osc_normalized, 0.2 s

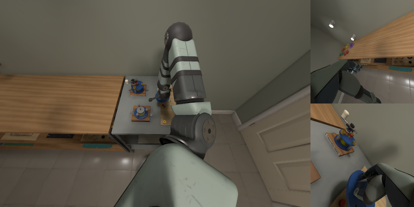R 362 -479 113, 4 -9 -100, 69 -72 9, 0, tips 15 30 91, 16 45 92, 5 38 53, -8 36 47. L 511 276 422, 0 0 -100, -100 0 0, 81, tips 13 10 103, 18 -89 104, 3 -89 105, -11 -90 102. Base. Head -54 55. Camera 96 -60 734, 33 -46 -82, -81 -59 0

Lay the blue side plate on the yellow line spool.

[0.129, 0.249, 0.052, -0.017, 0.006, -0.134, 0.99, 0.000, 0.000, 0.000, 0.000, 0.000, 0.000, 0.000, 0.000, 0.000, 0.000, 0.000, 0.000, 0.000, 0.002, 0.000, 0.000, 0.000, 0.000, -1.00, 0.000, 0.000, 0.000, 0.000, 0.000, 0.000, 0.000, 0.000, 0.000, 0.000, 0.000, 0.000, 0.000, 0.000, 0.000, 0.000, 0.000]
